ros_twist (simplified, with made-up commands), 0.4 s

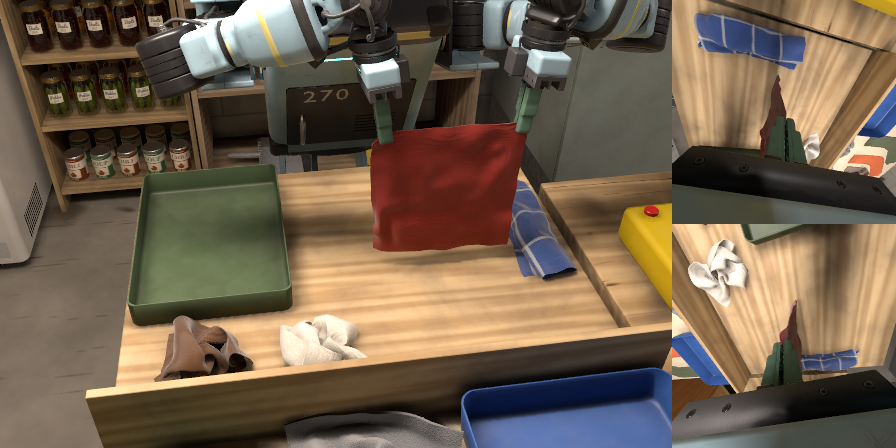R 490 -7 273, 14 12 -98, -99 0 -15, 2. L 494 208 273, 13 -14 -98, 99 0 13, 2. Base. Camera 1396 -199 832, -78 10 -62, 14 99 -1

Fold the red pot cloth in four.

right_twist: {linear: {x: -0.015, y: -0.005, z: -0.022}, angular: {x: -0.02, y: 0.04, z: 0.00}}
right_gripper: {position: 0.003}
left_twist: {linear: {x: -0.015, y: -0.005, z: -0.025}, angular: {x: 0.02, y: 0.04, z: 0.00}}
left_gripper: {position: 0.001}
cmd_vel: {linear: {x: 0.000, y: 0.000}, angular: {z: 0.000}}
